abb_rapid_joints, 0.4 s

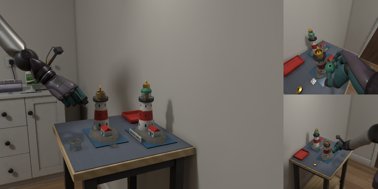R joints -63 44 -58 125 7 -9 96, 546 43 119, 54 27 -80, 45 -89 0, 21, tips 17 22 107, 17 70 108, 6 44 66, -10 41 59, -21 40 53. Torso joints 660. Base. Camera 469 -854 346, 31 92 -22, 95 -32 1
MoveAbsJ [-63.3,44.2,-57.7,125.1,7.3,-9.3,95.5], vmax, fine, tool0;
g_MoveTo 20.7;
Set_thumb [16.7,21.5,107.1];
Set_index [16.8,70.1,108.0];
Set_middle [6.1,44.4,65.9];
Set_ring [-10.0,41.3,59.3];
Set_little [-21.2,40.4,53.1];
Set_torso [660.2];
Set_base [0.0,0.0,0.0];

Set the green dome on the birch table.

MoveAbsJ [-61.9,62.6,-48.2,125.7,16.8,-19.3,105.2], vmax, fine, tool0;
g_MoveTo 5.7;
Set_thumb [16.4,23.6,106.0];
Set_index [17.8,65.2,106.7];
Set_middle [6.1,44.4,66.4];
Set_ring [-10.2,41.7,58.9];
Set_little [-21.2,40.4,54.1];
Set_base [-0.1,-0.1,0.0];
